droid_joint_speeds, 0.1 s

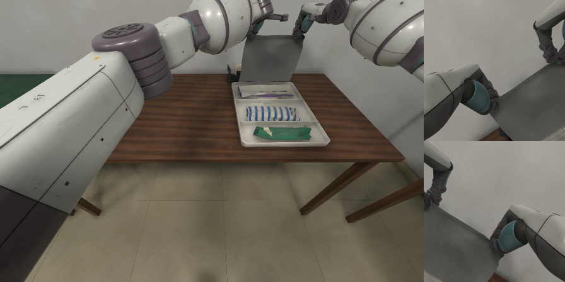R joints 117 42 -75 57 67 -32 15, 1105 -390 1085, 50 6 -86, 86 9 51, 0, tips 21 49 154, 25 65 155, 6 61 155. L joints 122 -4 -83 42 33 -47 59, 1101 -185 1084, 50 -5 -87, -86 9 -50, 0, tips 20 -46 153, 29 -61 154, 6 -59 154. Torso joints 375. Base. Head 0 49. Camera 233 0 1322, 66 0 -75, 0 -100 0

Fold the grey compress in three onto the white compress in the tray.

[-0.04, 0.13, 0.01, 0.25, -0.15, -0.03, 0.20, 1.00, 0.000, 0.000, 0.000, 0.000, 0.000, 0.000, 0.000, 0.000, 0.000, 0.02, 0.11, -0.09, 0.30, -0.03, -0.13, 0.18, 1.00, 0.006, -0.009, -0.006, 0.005, 0.016, -0.002, 0.000, 0.000, 0.000, 0.000, 0.000, 0.000, 0.00, 0.00, 0.00]
